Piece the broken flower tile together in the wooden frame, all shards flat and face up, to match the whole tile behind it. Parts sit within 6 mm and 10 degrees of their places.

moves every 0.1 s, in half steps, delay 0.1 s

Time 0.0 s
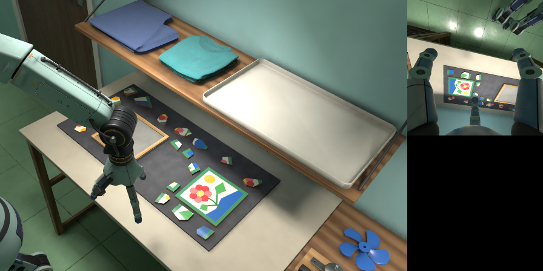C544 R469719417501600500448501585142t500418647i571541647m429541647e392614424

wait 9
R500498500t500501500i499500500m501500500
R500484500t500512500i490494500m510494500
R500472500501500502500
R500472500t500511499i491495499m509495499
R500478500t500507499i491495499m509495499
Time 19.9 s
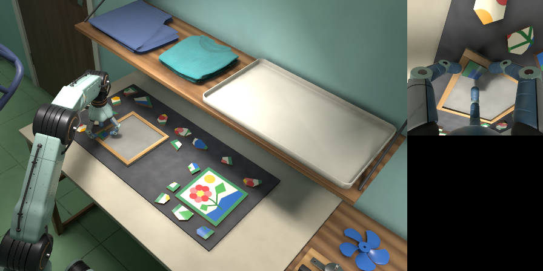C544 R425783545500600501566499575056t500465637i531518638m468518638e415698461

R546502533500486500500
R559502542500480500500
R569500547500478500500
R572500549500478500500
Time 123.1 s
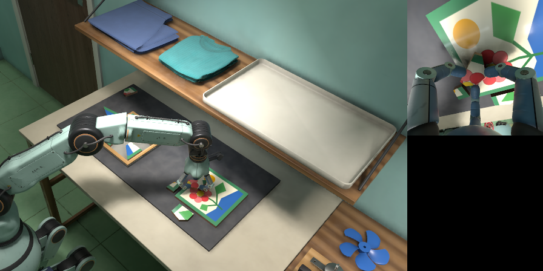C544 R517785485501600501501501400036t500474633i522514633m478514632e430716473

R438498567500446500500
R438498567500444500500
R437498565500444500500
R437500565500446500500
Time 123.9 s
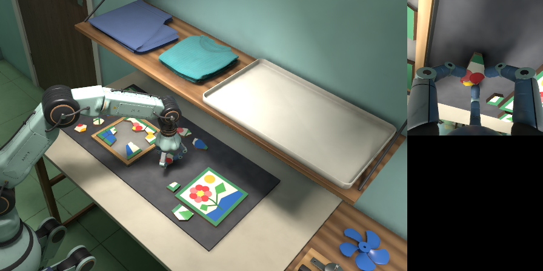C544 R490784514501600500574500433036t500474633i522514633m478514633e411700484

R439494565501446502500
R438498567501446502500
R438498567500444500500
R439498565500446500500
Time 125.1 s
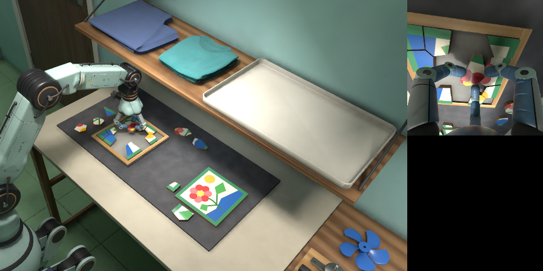C544 R451782556501600500589499546036t500474633i522514633m478514633e394695495

R486500516500486500500
hold
hold
hold
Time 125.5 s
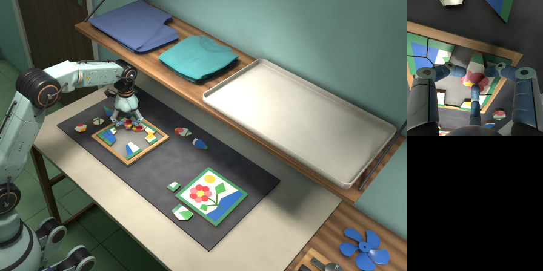C544 R447782560501600500583499556036t500474633i523514633m478514633e393695496

hold
hold
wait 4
R502502499500494500500
R504506499501490502500
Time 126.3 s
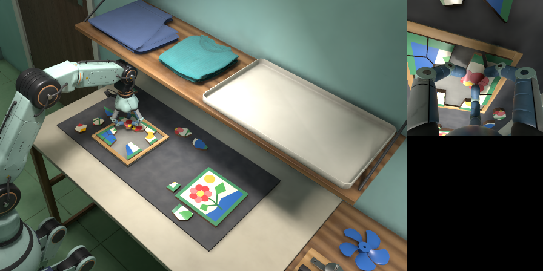C544 R447782560501600501583499555036t500474633i523514633m478514633e393695496

R504506499
R502504499500498500500
R500506500
R498508501m510493494
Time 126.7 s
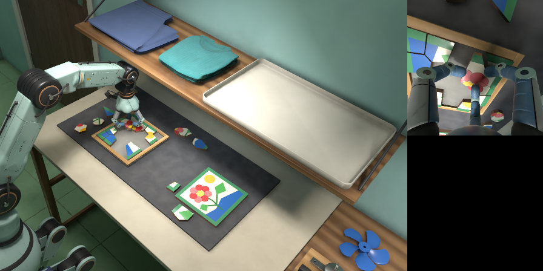C544 R448784560500600501581499559036t500474633i523514633m478514633e394696496

R500510500
R500510500
R503506503
R504502505
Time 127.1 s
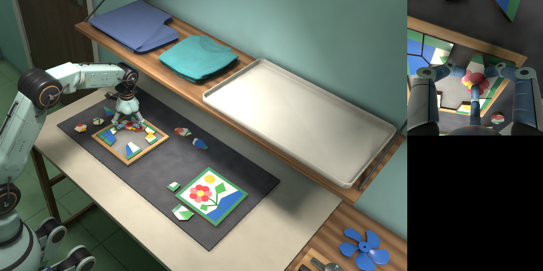C544 R448786560501600501581499559036t500474633i522514633m478513633e394696497

R504502507
R504500507
hold
hold
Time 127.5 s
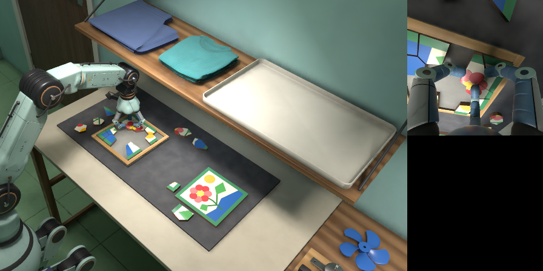C544 R449786561501600501581499559036t500474633i522513633m478513633e395697498

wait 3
Rt500505497i495495497m505496497
Rt500499500i499500500m501500500
Rt500498500i502501500m498501500
R500498500t500496500i504502500m496502500
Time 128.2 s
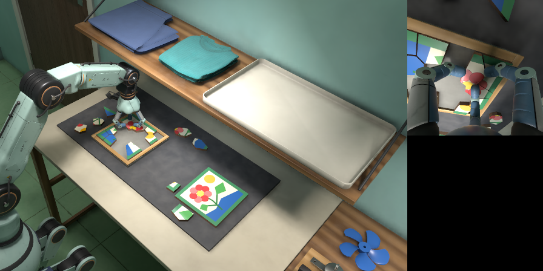C544 R449786562501600501581499559037t500473633i522513633m478513633e395697498

R500494500t500497500
R500490500
R498488501
R494488502500498500500
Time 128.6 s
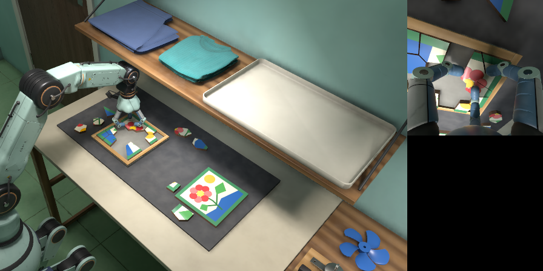C544 R449784562501600501581499559044t500470633i526515633m474515633e394697498

R492492500500490500500
R488498501500482500500
R478500502500468500500
R468500505500456500500
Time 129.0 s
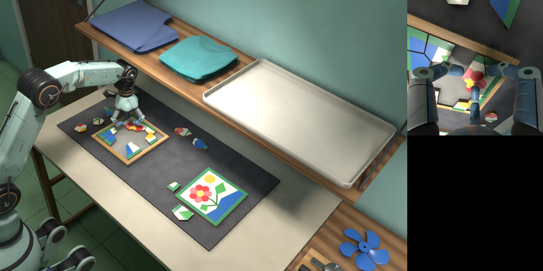C544 R447783562501600501574499567045t500470633i526515633m474515633e393696497

R458500507500446500500
R453500511498436501500
R453500517498430501500
R456500527500424500500
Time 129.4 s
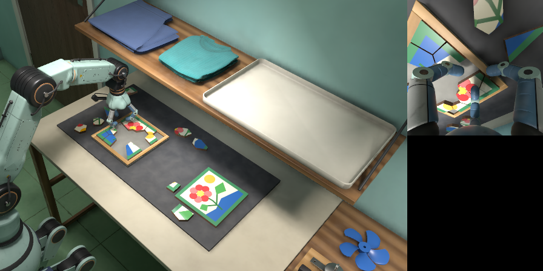C544 R437783564501600500538499593045t500470633i526515633m474515633e390694496

R463500533501426502500
R468500540501426502500
R473500545500430500500
R476500548500434500500
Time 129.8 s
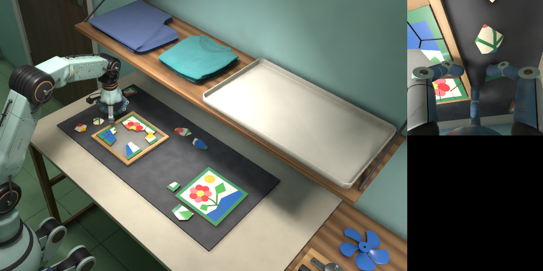C544 R429783572500600501483500599045t500470633i526515633m474515633e388695499

R481502545500444500500
R487504537500458500500
R492502523500472500500
R495502514501484502500
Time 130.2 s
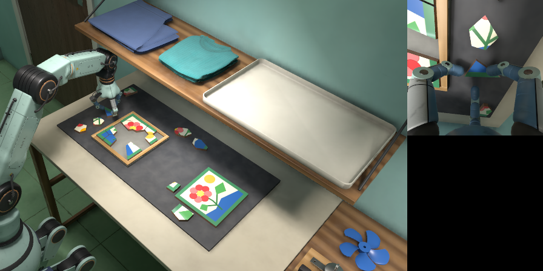C544 R426783581501600500447500585045t500470633i526515633m474515633e388699505

R497500505502494501500
R499500502
hold
hold
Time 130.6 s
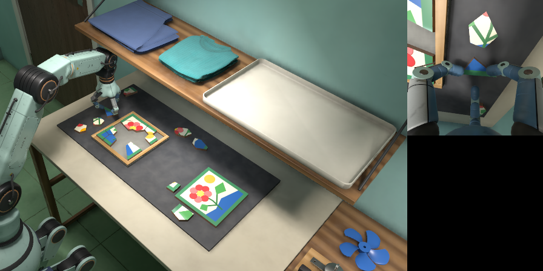C544 R425783582500600501443499582045t500470633i526515633m474515633e388699506

hold
R498506499
R498514499500498500500
R498520501
R498520501
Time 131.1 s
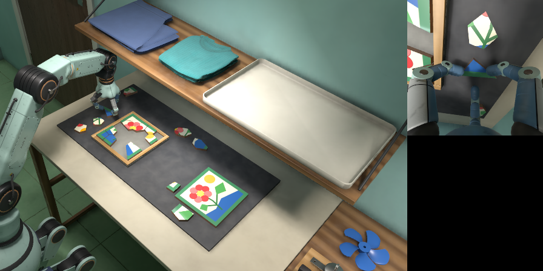C544 R425785582500600501443499582045t500470633i526515633m474515633e388699506

R498520501
R500518500
R500514500
R500508500
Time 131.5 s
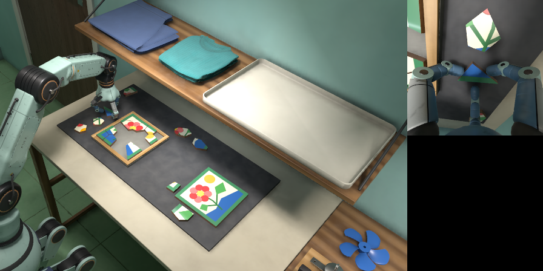C544 R425789582500600501443499582045t500470633i526515633m474515633e388700507

R500504500
hold
hold
Rt500503500i495497500m505497500
hold
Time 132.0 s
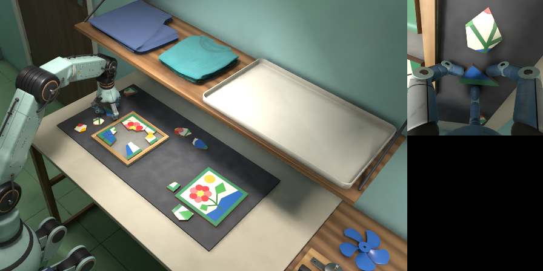C544 R425790582500600501443499582045t500470633i526515633m474515633e388701507

Rt500506500
Rt500505500i495497500m505497500
Rt500504500i495497500m505497500
Rt500499500i495497500m505497500
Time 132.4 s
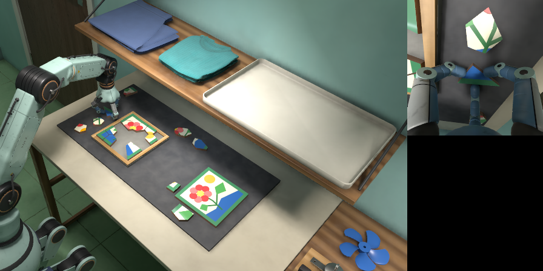C544 R425790582500600501443499582033t500475633i521512633m479512633e388701507

Rt500500499i497498498m503498498
Rt500504497i493496495m507496495
Rt500508495i489494492m511495492
hold
hold
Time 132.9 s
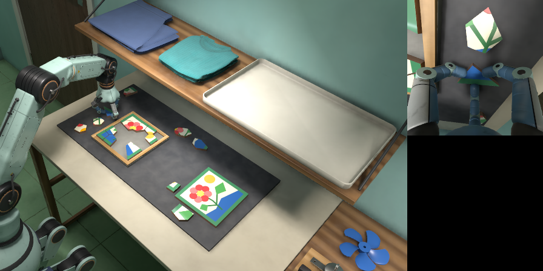C544 R425790582500600501443499582030t500475632i520511633m481510633e388701507

R500498500m510495493
R500494500
R500488500
R500484500
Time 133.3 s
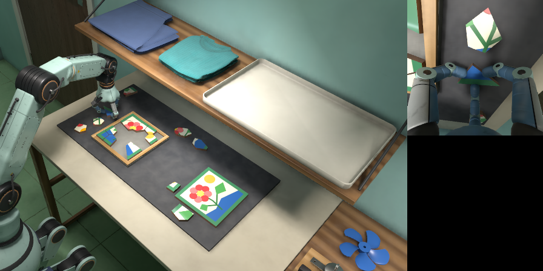C544 R425789582500600501443499582030t500475632i520511633m481511632e388700507

R500480500
R499476498
R501478496
R503482495500502500500
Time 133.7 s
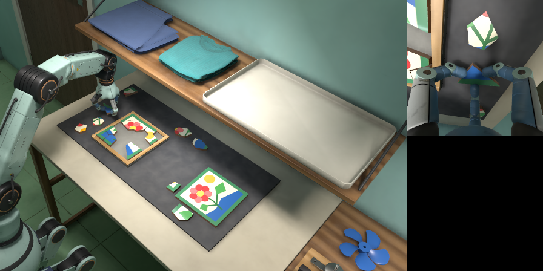C544 R425785581500600501443499582030t500475632i520511633m481511632e388699506

R504488493500510500500
R504492491500522500500
R506496484500538500500
R510498475498550501500
